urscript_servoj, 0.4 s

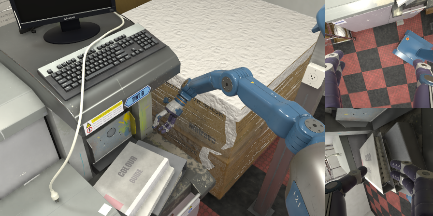R joints 99 62 48 50 -64 55, 536 -611 871, 64 45 -63, -53 -33 -78, 43, tips 0 -31 145, 12 29 146, -12 29 146. L joints 172 8 77 2 -84 26, 530 246 1358, 18 -17 -97, -87 -48 -7, 126, tips 0 75 145, 12 -74 147, -12 -74 147. Torso joints 764. Camera 540 389 1938, -1 -73 -69, -100 3 -1
servoj([1.7304, 1.0818, 0.8385, 0.8735, -1.1241, 0.9601]) # right
rq_move(168) # right
set_thumb([0.000, -0.031, 0.145]) # right
set_index([0.012, 0.029, 0.146]) # right
set_middle([-0.012, 0.029, 0.146]) # right
servoj([2.9981, 0.1455, 1.3391, 0.0354, -1.4651, 0.4603]) # left
rq_move(0) # left
set_thumb([0.000, 0.075, 0.145]) # left
set_index([0.012, -0.074, 0.147]) # left
set_middle([-0.012, -0.074, 0.147]) # left
set_torso([0.764])

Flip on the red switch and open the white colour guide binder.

servoj([1.5265, 0.9743, 0.8741, 1.2640, -1.1738, 0.7875]) # right
rq_move(167) # right
set_index([0.012, 0.030, 0.146]) # right
set_middle([-0.012, 0.030, 0.146]) # right
